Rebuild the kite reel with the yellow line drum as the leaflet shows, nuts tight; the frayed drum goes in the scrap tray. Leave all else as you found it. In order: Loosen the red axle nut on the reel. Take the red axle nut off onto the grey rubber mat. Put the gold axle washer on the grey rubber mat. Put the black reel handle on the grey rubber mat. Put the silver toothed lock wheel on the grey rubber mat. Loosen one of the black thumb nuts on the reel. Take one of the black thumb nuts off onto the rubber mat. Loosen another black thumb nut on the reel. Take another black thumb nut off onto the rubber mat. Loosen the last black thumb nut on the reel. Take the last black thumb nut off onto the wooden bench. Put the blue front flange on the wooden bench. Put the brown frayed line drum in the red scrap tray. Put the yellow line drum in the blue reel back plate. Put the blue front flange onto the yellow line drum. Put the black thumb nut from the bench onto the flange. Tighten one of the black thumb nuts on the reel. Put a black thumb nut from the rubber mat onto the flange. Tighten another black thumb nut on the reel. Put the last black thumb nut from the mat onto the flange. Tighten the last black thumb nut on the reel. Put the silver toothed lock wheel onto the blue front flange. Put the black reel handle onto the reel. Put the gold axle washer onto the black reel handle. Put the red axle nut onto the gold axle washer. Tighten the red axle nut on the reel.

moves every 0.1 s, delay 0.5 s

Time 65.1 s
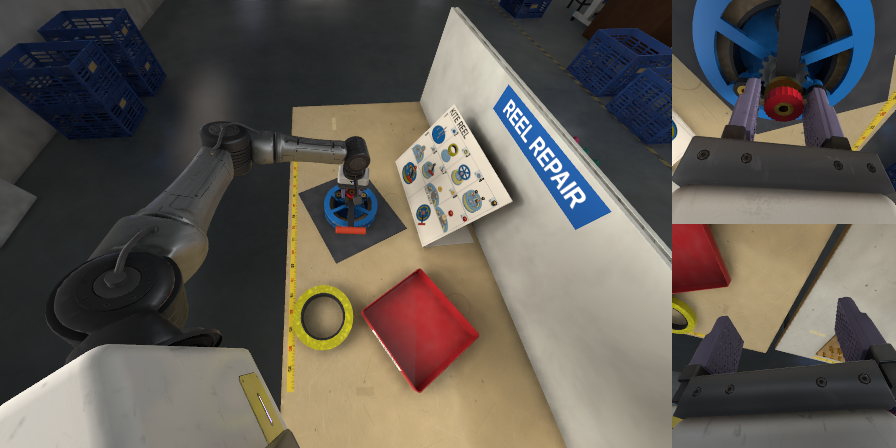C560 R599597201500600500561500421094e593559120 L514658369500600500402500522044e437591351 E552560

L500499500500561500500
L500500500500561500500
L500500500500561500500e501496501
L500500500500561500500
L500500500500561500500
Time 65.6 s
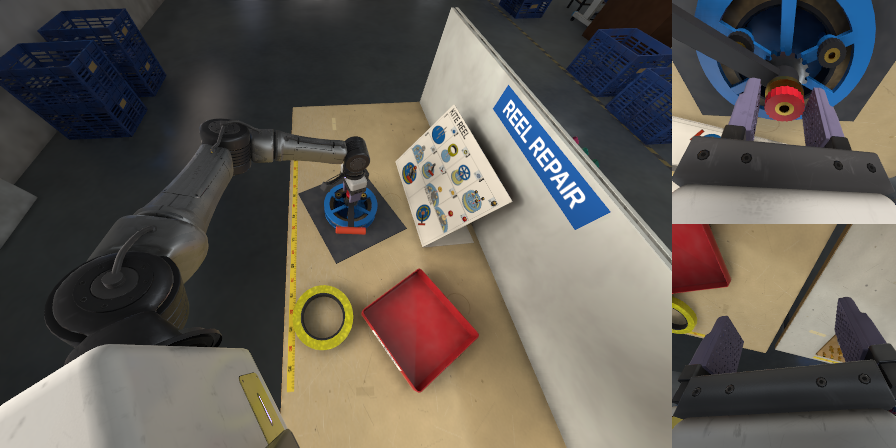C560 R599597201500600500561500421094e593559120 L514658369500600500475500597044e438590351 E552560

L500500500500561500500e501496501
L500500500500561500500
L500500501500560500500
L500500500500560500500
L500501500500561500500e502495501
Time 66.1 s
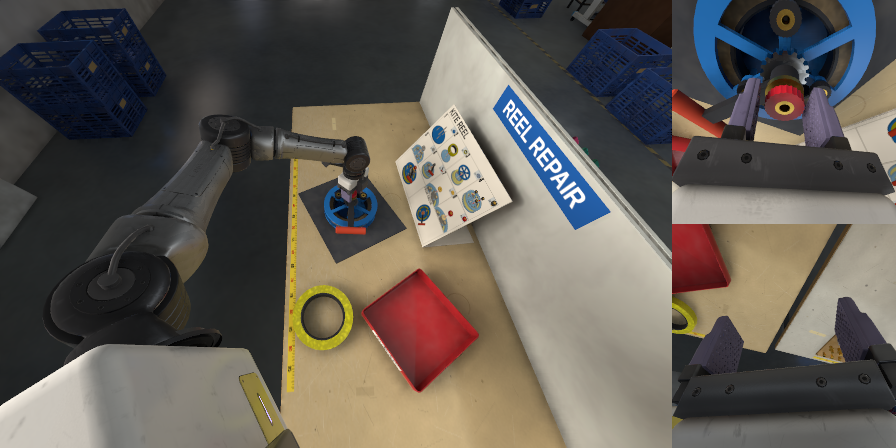C560 R599597201500600500561500421094e593559120 L514658369500600500575500566044e438588352 E552560

L500500500500557500500
L500499500500537500500
hold
L500500500500502500500
hold
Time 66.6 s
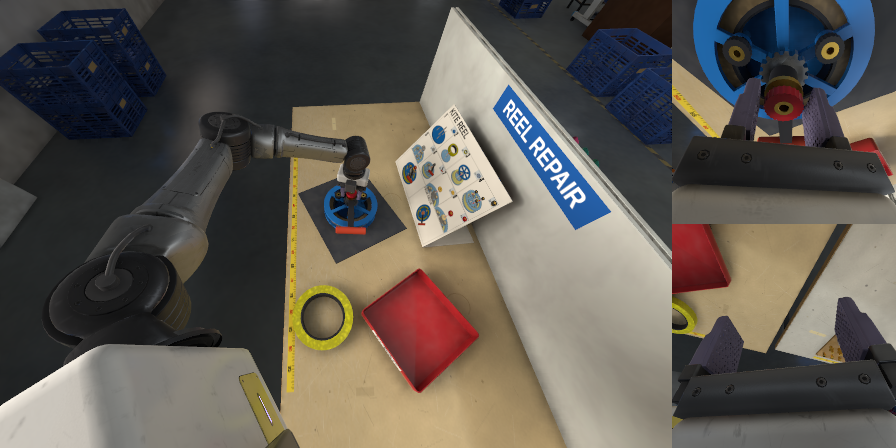C560 R599597201500600500561500421094e593559120 L514658369500600500593500464044e438587352 E552560

hold
L500500500500500500460
L500500500500500500460
L500500500500500500460
hold
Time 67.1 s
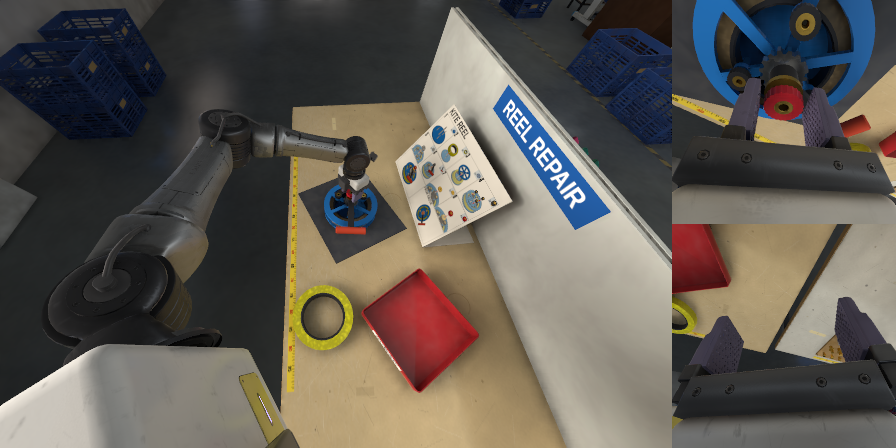C560 R599597201500600500561500421094e593559120 L514658369500600500560500420044e439585352 E552560

hold
L500500500500500500462
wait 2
L500500499500496500500
L500500499500475500500
L500500499500453500500
L500500499500442500500
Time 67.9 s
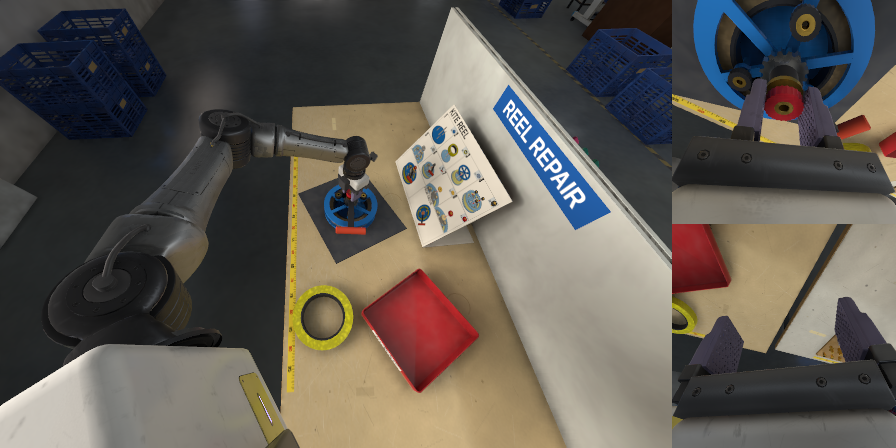C560 R599597201500600500561500421094e593559120 L514658369500600500560500420034e439585352 E552560

L500500499500439500500e500501500
L500500499500439500500
L500500499500439500500
L500500499500439500500
L500500499500439500500e500501500
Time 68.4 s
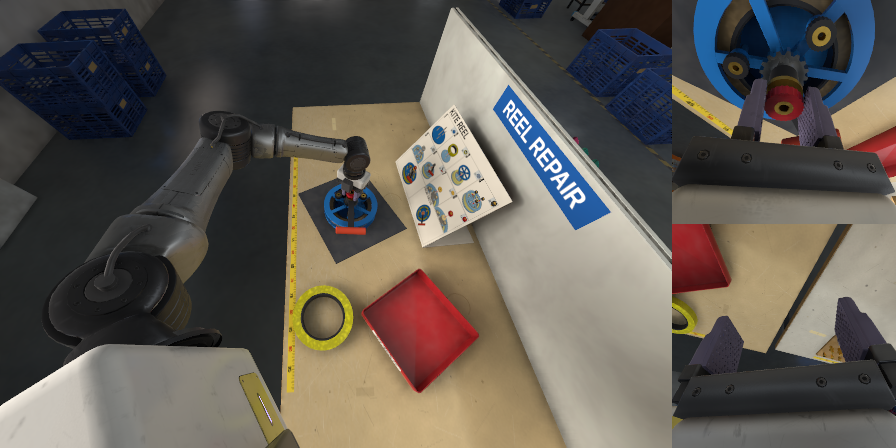C560 R599597201500600500561500421094e593559119 L514658369500600500589500454034e439586352 E552560

L500500499500439500500
L500500499500439500500
L500500500500439500500
L500500500500439500500
L500500500500439501500e502500500
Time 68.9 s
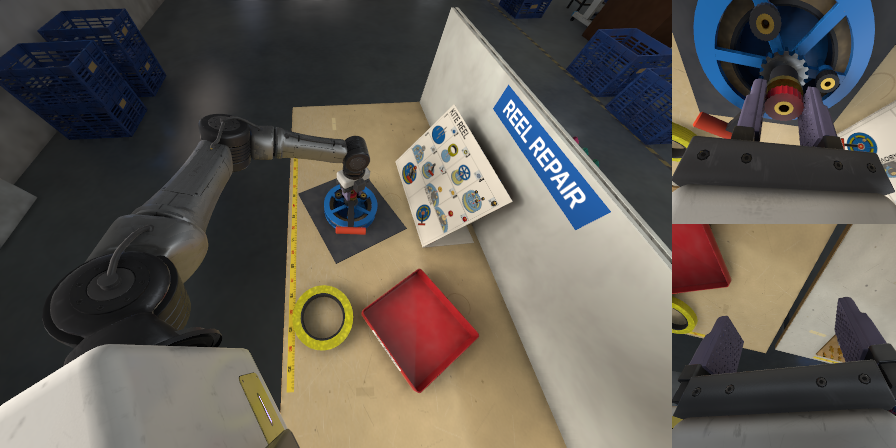C560 R599597201500600500561500421094e593559120 L514658369500600500575500567034e438588352 E552560

L500500500500439501500
L500500500500439500500
L500500500501439500500
L500500500500439500500
L500500500500439500500e501502500
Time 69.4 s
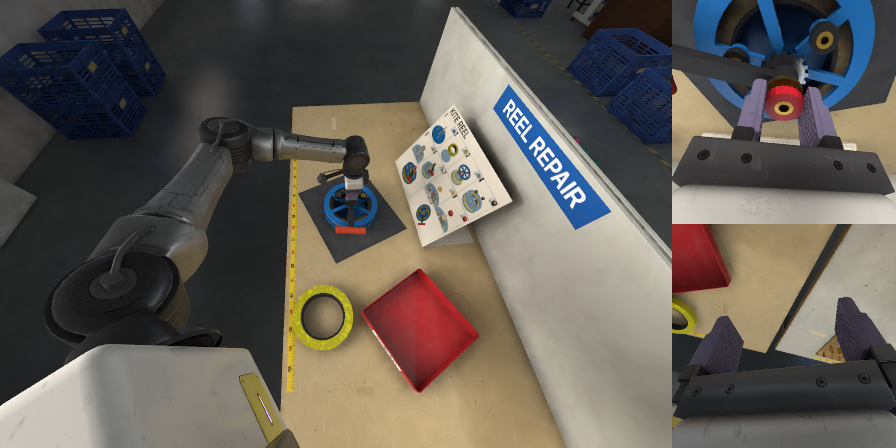C560 R599597201500600500561500421094e593559120 L514658369500600500475500597034e437589351 E552560

L500500500500439501500
L500500500500439500500
L500500500500439500500
L500500500500439501500e500502499
L500500500500439501500
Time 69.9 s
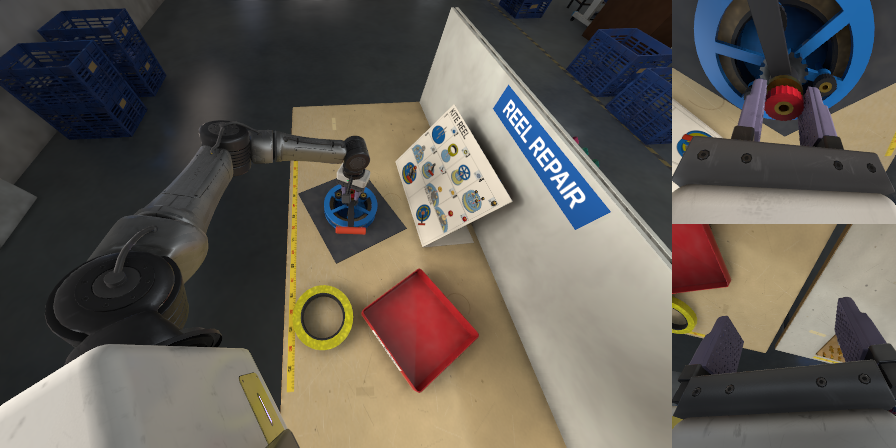C560 R599597201500600500561500421094e593559120 L514658369500600500402500522034e437591351 E552560

L500500500500443500500
L500500500500463500500
L500500500500485500500
hold
hold
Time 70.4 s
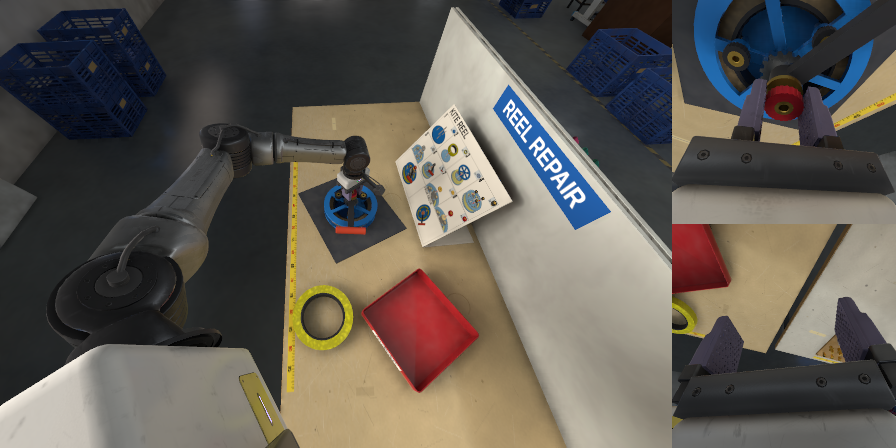C560 R599597201500600500561500421094e593559120 L514658369500600500428500430034e437592351 E552560

L500500500500500500510
hold
hold
hold
hold
hold
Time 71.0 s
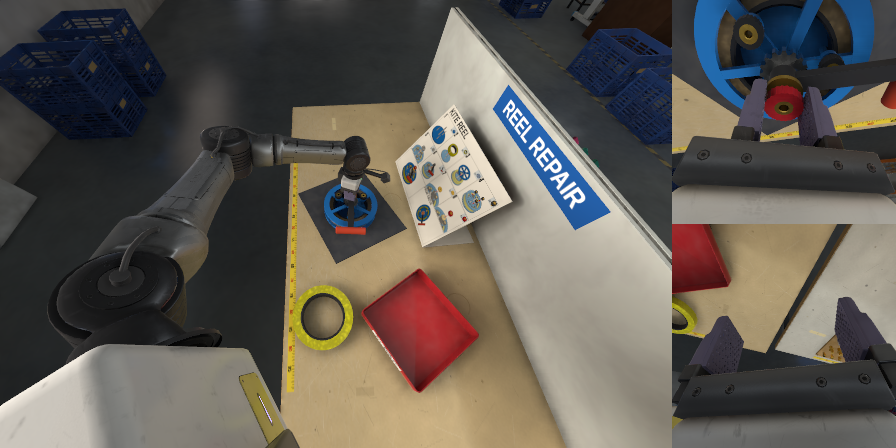C560 R599597201500600500561500421094e593559120 L514658369500600500465500406034e437593350 E552560

L500500500500504500500
L500500500500525500500
L500500500500547500500e501494502
L500500500500558500500
L500500500500560500500
L500500500500561500500
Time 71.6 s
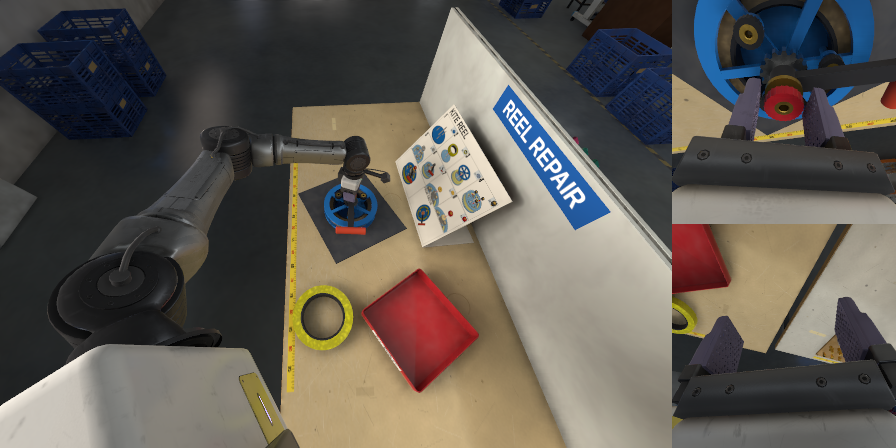C560 R599597201500600500561500421094e593559120 L514658369500600500465500406044e437593350 E552560

L500500500500561500500
L500500500500561501500e501494501
L500500500500561501500
L500500500500561500500
L500501500499561500500
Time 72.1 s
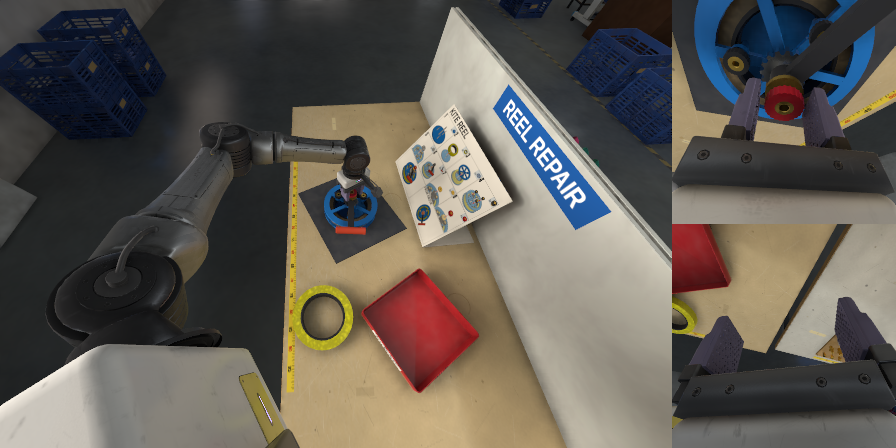C560 R599597201500600500561500421094e593559120 L514657369500600500410500457044e437592351 E552560

L500500500500561500500e500495501
L500499500500561500500
L500499500500560500500
L500501500500560500500
L500500500500561500500e502496501
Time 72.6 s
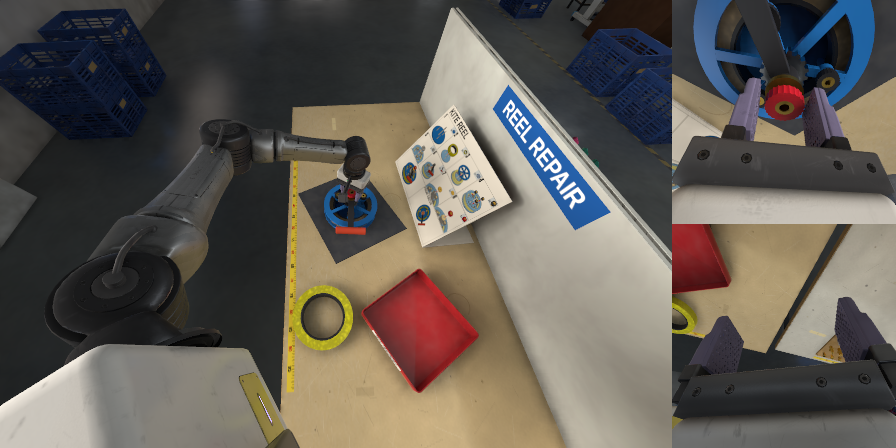C560 R599597201500600500561500421094e593559120 L514658369500600500421500562044e437590351 E552560

L500500500500561500500
L500499500500561500500
L500501500500561500500
L500500500500561500500e501496501
L500500500500561500500
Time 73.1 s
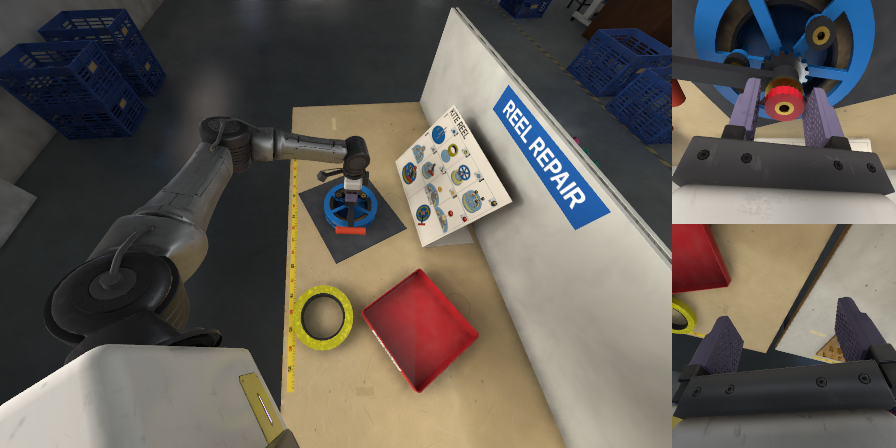C560 R599597200500600500561500421094e593559120 L514658369500600500529500596044e438588351 E552560

L500499500500561500500
L500500500500561500500
L500500500500560500500e501496501
L500500500500557500500
L500500500500537500500
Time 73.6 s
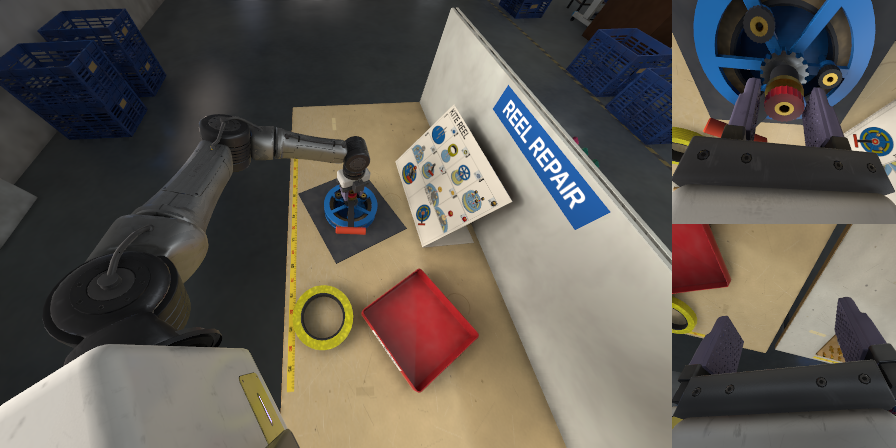C560 R599597200500600500561500421094e593559120 L514658369500600500596500528044e438587352 E552560

hold
L500500500500502500500
hold
hold
L500500500500500500460
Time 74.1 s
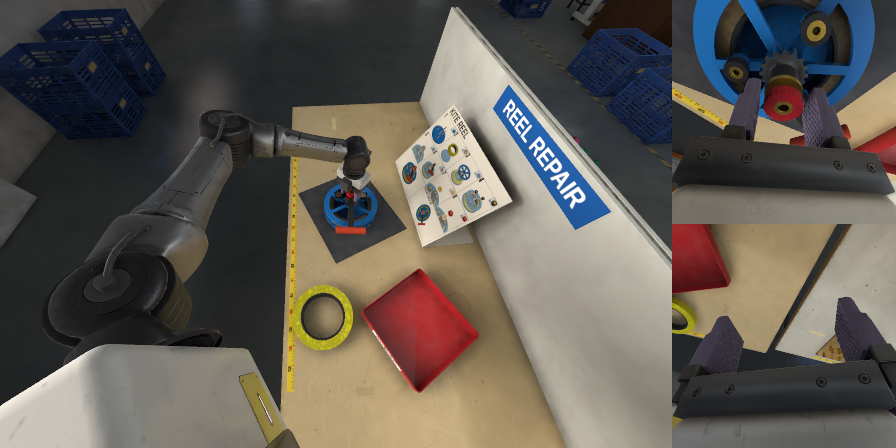C560 R599597201500600500561500421094e593559120 L514658369500600500570500428044e439586352 E552560

L500500500500500500460
L500500500500500500460
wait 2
L500500500500500500464
L500500500500496500500
L500500500500475500500
L500500500500453500500
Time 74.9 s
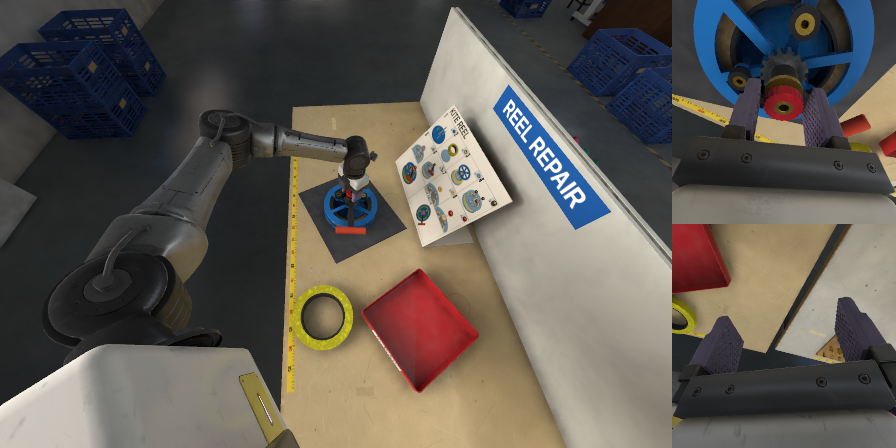C560 R599597201500600500561500421094e593559120 L514658369500600500560500420044e439586352 E552560

L500500500500442500500e500500500
L500500500500439500500
L500500500500439500500
L500500500500439500500
L500500500500439500500
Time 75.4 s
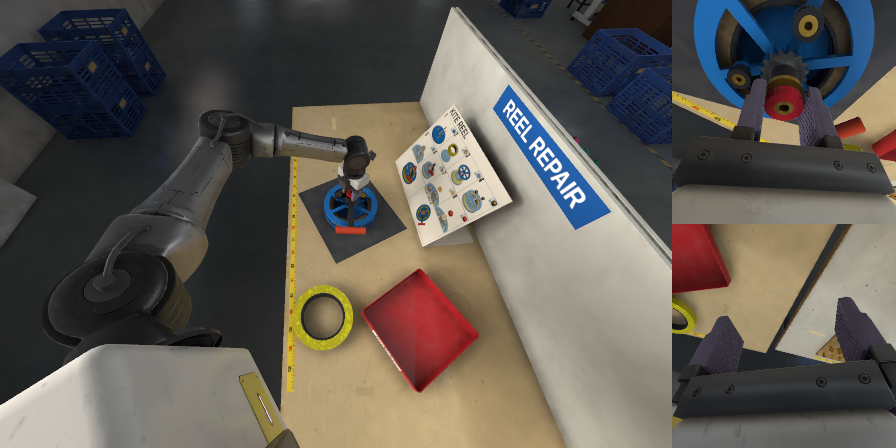C560 R599597201500600500561500421094e593559120 L514658369500600500571500429035e438586352 E552560

L500500500500439500500e500500500
L500500500500439500500
L500500500500439500500
L500500500500439500500
L500500500500439500500
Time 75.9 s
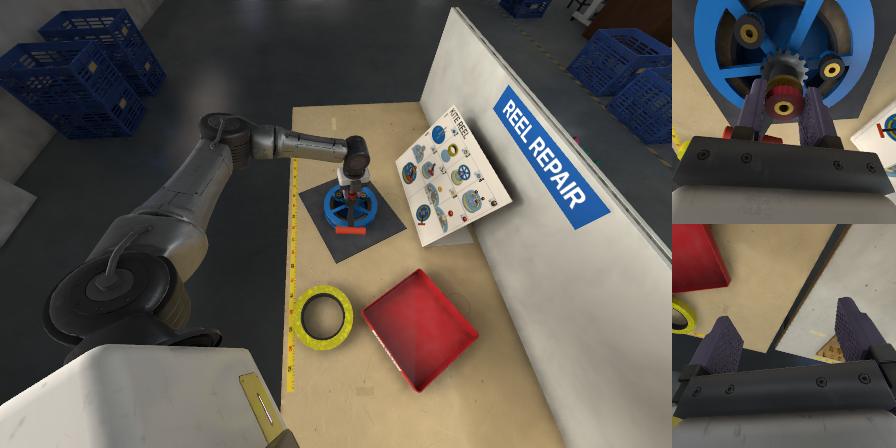C560 R599597201500600500561500421094e593559120 L514658369500600500596500529035e438587352 E552560

L500500500500439500500e501501500
L500500500500439500500
L500500500500439500500
L500500500500439500500
L500500500500439500500e501502500
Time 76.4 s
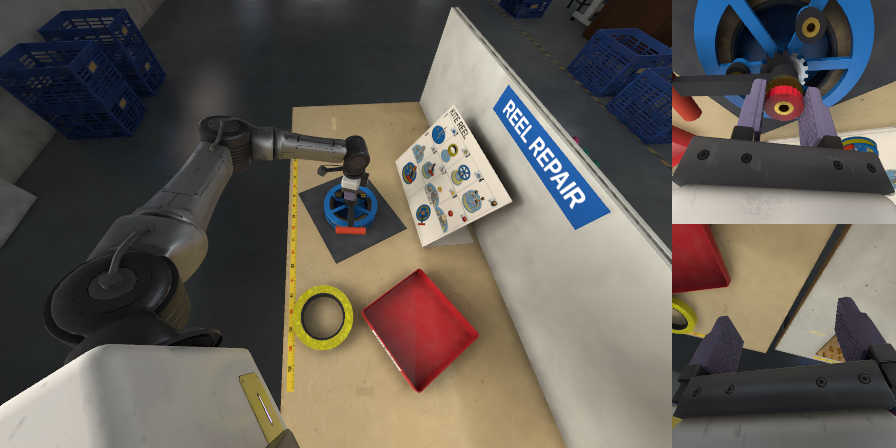C560 R599597201500600500561500421094e593559120 L514658369500600500507500600035e437589351 E552560

L500500500500439500500
L500500500500439500500
L500500500500439500500
L500500500500439500500e502502500
L500500500500439500500
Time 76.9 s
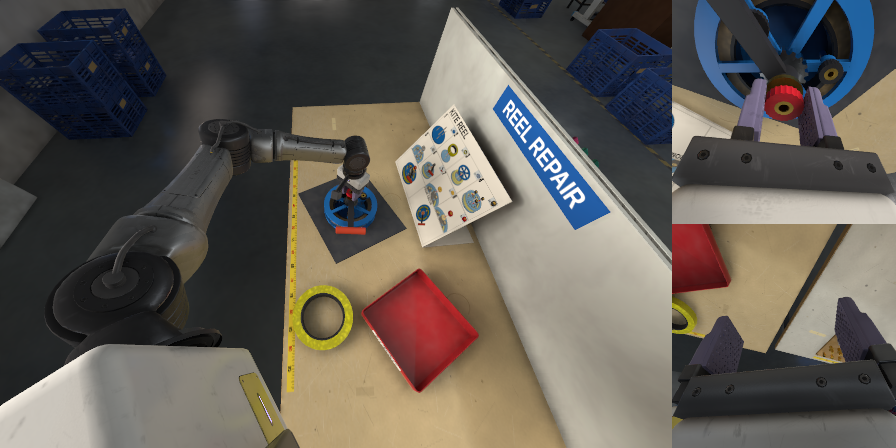C560 R599597201500600500561500421094e593559120 L514658369500600500414500552035e437590351 E552560

L500500500500439500500
L500500500500443500500
L500500500500463500500
hold
hold
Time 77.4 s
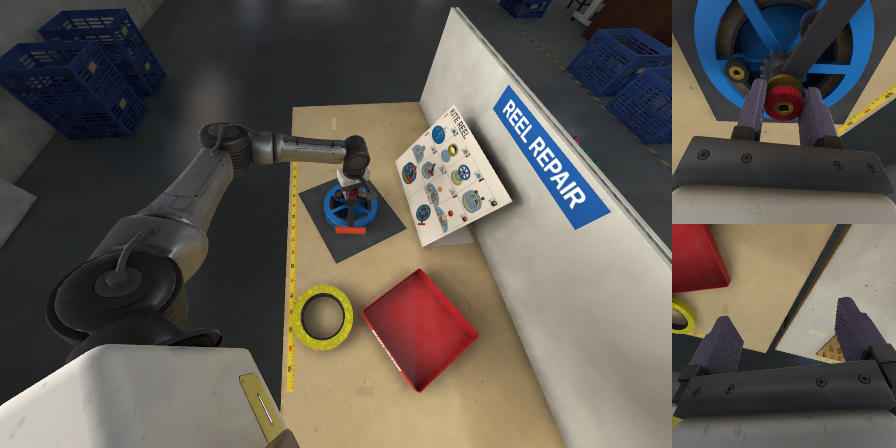C560 R599597201500600500561500421094e593559120 L514657369500600500415500447035e437592351 E552560

hold
L500500500500500500510
L500500500500500500509
hold
hold
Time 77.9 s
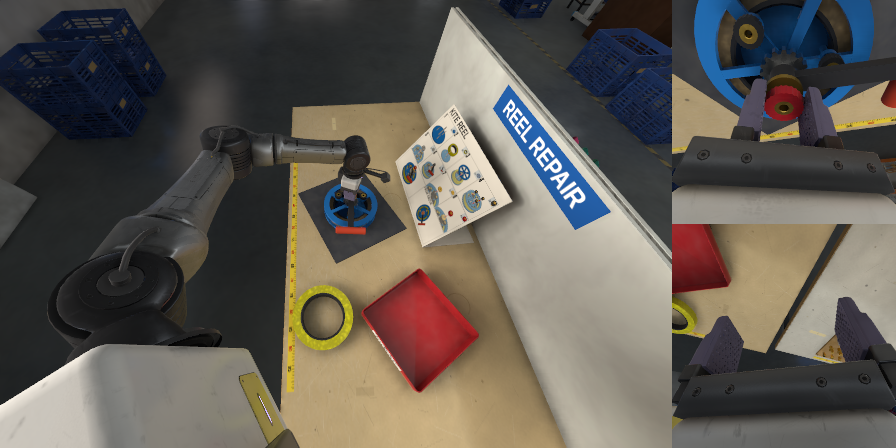C560 R599597201500600500561500421094e593559120 L514657369500600500465500406035e437593350 E552560

hold
hold
L500500500500513500500
L500500500500536500500e500496501
L500500500500554500500
L500500500500560500500
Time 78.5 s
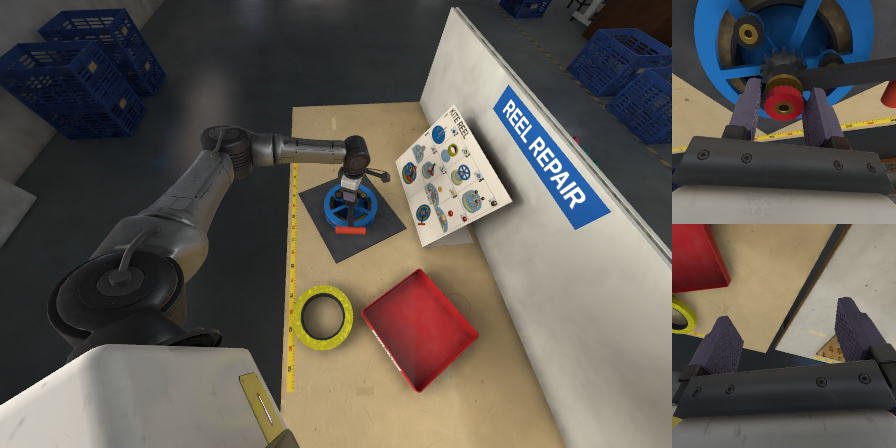C560 R599597201500600500561500421094e593559120 L514657369500600500465500406044e437593350 E552560

L500500500500561500500e503495502
L500500500500561500500
L500500500500561500500
L500500500500561501500
L500500500500561501500e502495501
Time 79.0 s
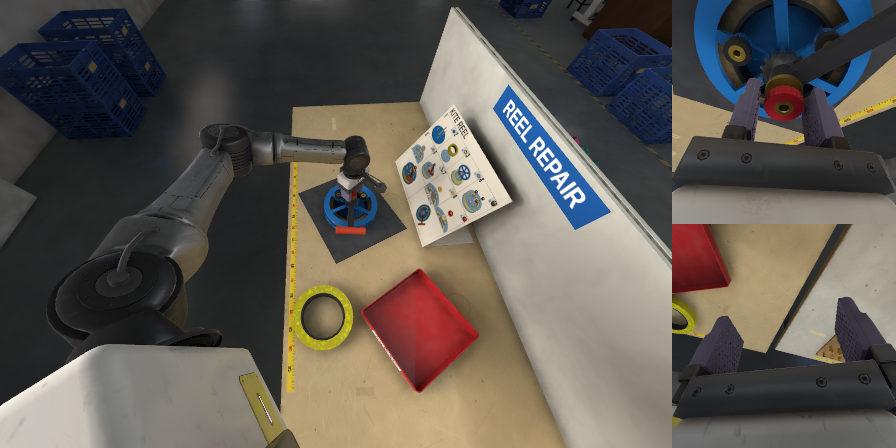C560 R599597201500600500561500421094e593559120 L514657369500600500415500448044e437592351 E552560

L500500500500560500500
L500500500499561500500
L500500500499561500500
L501500500500561500500e501496501
L500500500500561500500
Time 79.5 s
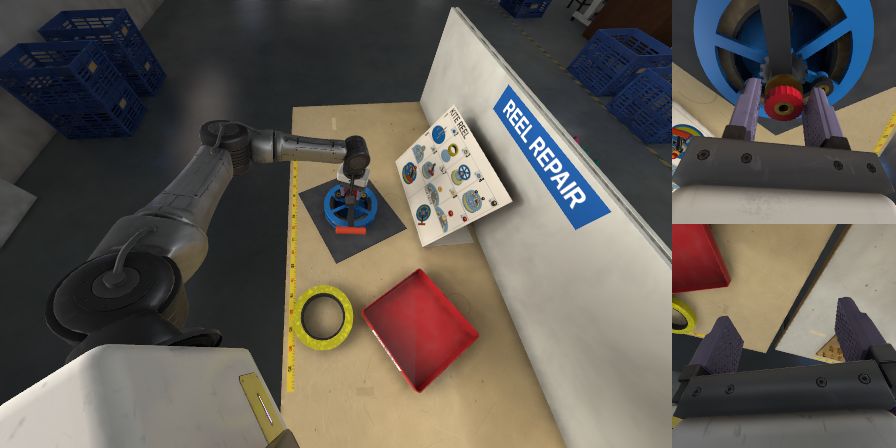C560 R599597200500600500561500421094e593559120 L514657369500600500415500552044e437590351 E552560

L500500500500561500500
L500500500500560500500
L500500500500561500500e501495501
L500500500500561500500
L500500500500560500500
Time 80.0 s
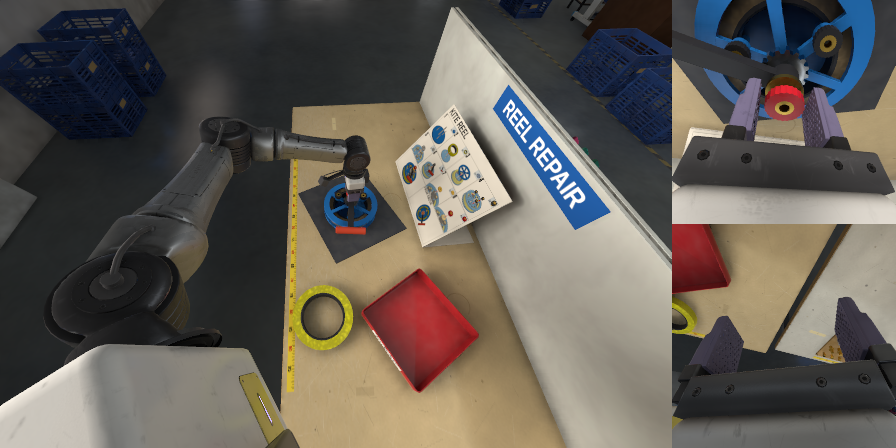C560 R599597201500600500561500421094e593559120 L514658369500600500497500600044e438589351 E552560

L500500500500561500500
L500500500500561500500e501496501
L500500500500561500500
L500499500500561500500
L500500500500560500500
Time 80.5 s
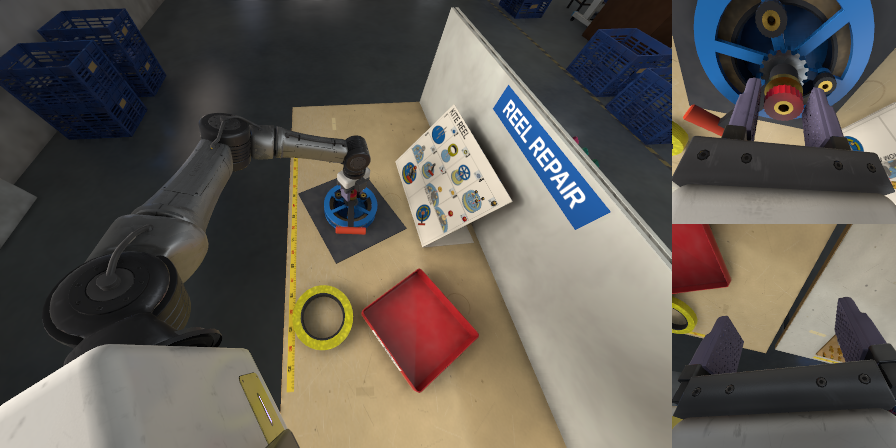C560 R599597201500600500561500421094e593559120 L514658369500600500592500539044e438587352 E552560

L500500500500547500500
L500500500500524500500
L500500500500507500500
hold
hold
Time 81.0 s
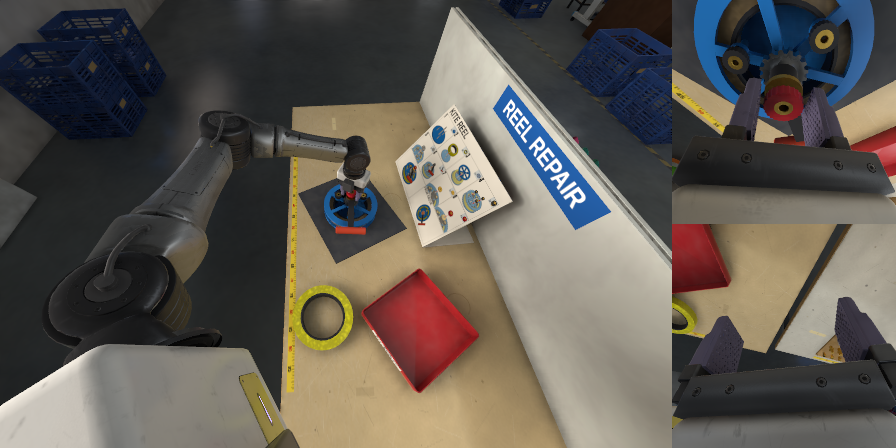C560 R599597201500600500561500421094e593559120 L514657369500600500576500435044e438586352 E552560

L500500500499500500460
L500500500499500500460
L500500500500500500460
L500500500500500500460
hold
hold
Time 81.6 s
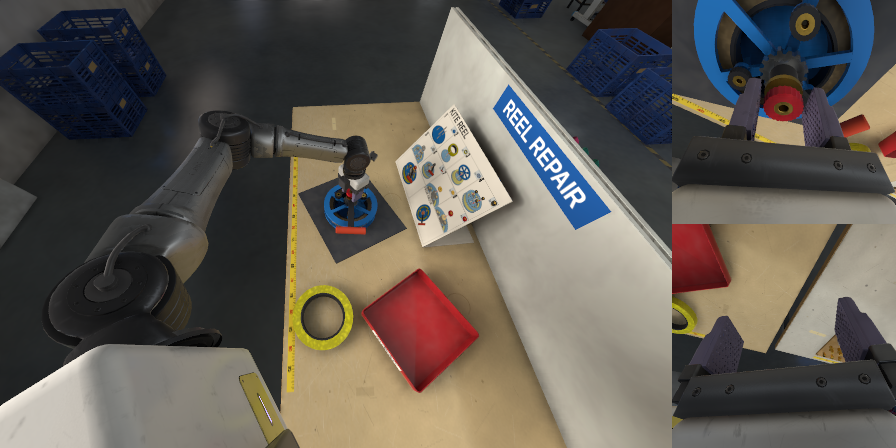C560 R599597201500600500561500421094e593559120 L514657369500600500561501421044e438586352 E552560

L500500500500487500500e499497500
L500500500500463500500
L500500500500446500500
L500500500500440500500
L500500499500439500500e499500500
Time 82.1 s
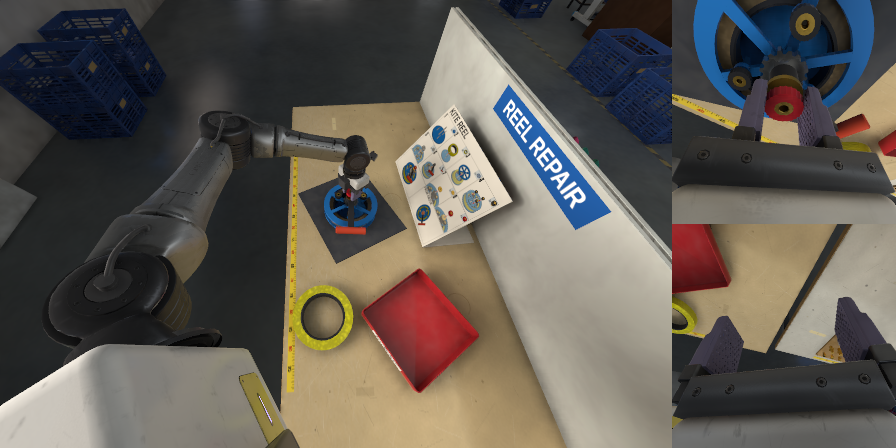C560 R599597201500600500561500421094e593559120 L514657369500600500561500420033e438586352 E552560

L500500499500439500500
L500500499500439500500
L500500499500439501500
L500500500500439501500
L500500500500439500500e500500500
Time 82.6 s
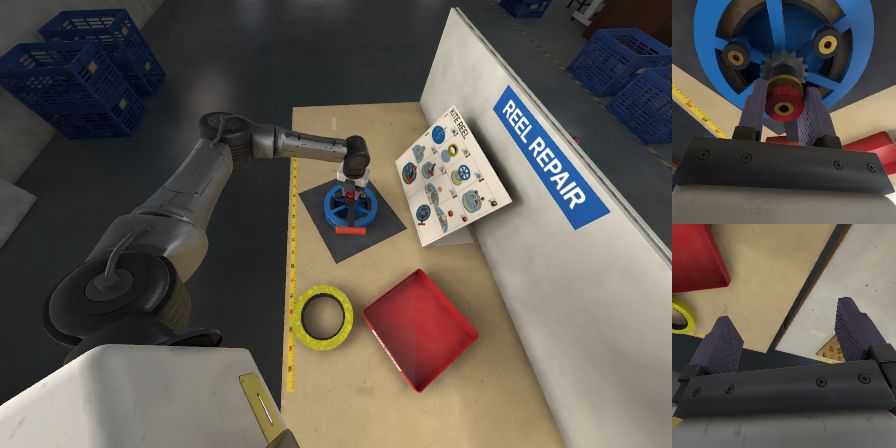C560 R599597201500600500561500421094e593559120 L514658369500600500597500474033e438587352 E552560

L500500500500439500500
L500500500500439500500
L500500500500439500500
L500500500500439500500e501502500
L500500500500439500500
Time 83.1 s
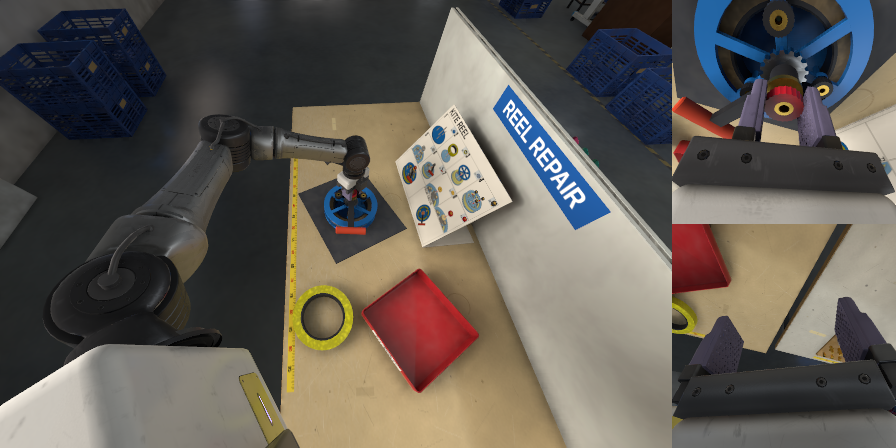C560 R599597201500600500561500421094e593559120 L514657369500600500558500582033e438588352 E552560

L500500500500439500500
L500500500500439500500
L500500500500439500500e501501500
L500500500500439500500
L500500500500440500500
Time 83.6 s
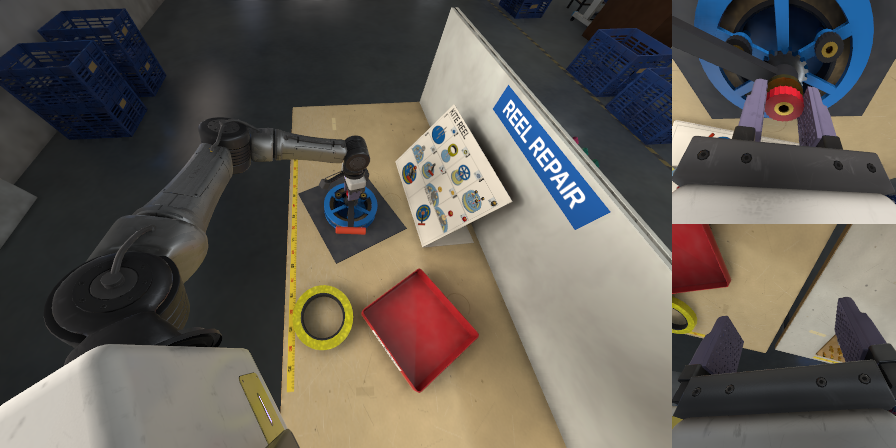C560 R599597201500600500561500421094e593559120 L514657369500600500464500593033e437589351 E552560

L500500500500439500500
L500500500500439500500
L500500500500439500500e501501500
L500500500500439500500
L500499500500452500500
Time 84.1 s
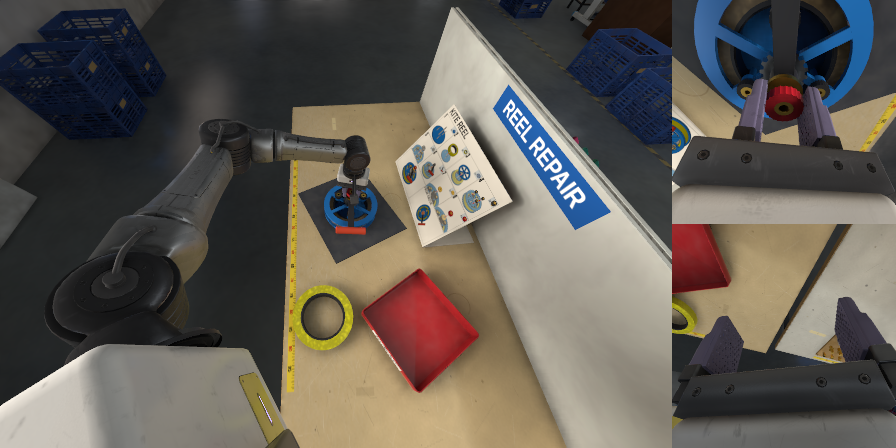C560 R599597201500600500561500421094e593559120 L514657369500600500401500510033e437590351 E552560

L500497500500476500500
L500494500
L500492500
L500494500500500500500
hold
